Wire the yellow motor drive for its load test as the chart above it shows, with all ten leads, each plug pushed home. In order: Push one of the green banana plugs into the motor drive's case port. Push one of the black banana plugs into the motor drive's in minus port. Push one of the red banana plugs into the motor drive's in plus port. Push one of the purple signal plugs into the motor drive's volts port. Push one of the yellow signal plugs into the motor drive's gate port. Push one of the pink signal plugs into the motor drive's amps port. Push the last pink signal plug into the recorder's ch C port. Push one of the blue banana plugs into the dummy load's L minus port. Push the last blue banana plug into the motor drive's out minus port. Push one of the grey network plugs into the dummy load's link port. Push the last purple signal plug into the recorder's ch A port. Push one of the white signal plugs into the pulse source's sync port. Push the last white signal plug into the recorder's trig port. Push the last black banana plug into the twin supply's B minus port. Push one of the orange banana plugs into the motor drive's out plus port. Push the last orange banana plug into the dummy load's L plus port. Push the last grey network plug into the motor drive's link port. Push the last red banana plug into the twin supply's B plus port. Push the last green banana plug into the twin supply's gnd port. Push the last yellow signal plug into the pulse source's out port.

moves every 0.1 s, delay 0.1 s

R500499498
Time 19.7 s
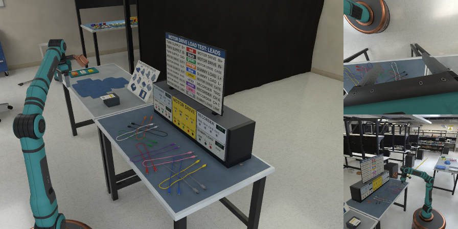C527 R331661668500600500437500577110

R508503499501500499500
R521509501503501497500
R539517504505501494500
R554525506507502491500
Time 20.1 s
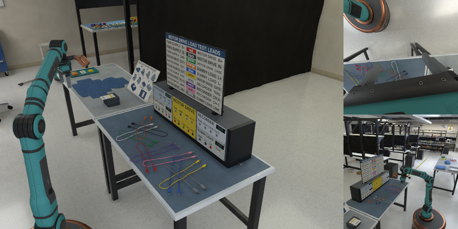C527 R334663669501600501437500578110

R565530508508502489500
R571533509509503488500
R573534509509503487500
R574534509510503487500
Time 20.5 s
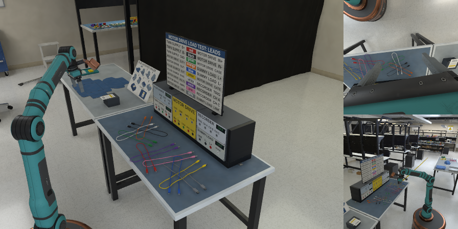C527 R353672672511599509439500579110

R574534509510503487500
R575534509510502487500
R575534509509503487500
R575534509509503486500
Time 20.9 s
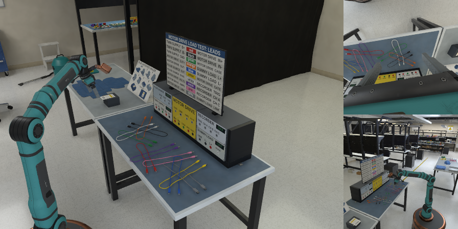C527 R375683676524595518441499581110

R575534509509503486500
R574534509509502486500
R574533508509502486500
R574533508509503486500
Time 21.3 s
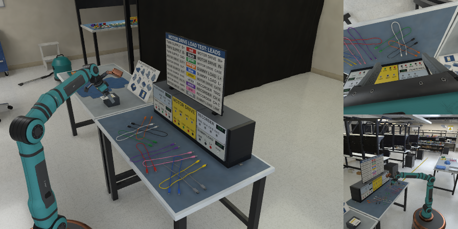C527 R398694679537589526443500582110

R574533509509503486500
R574533509509503486500
R573532509508503487500
R570531508508502487500
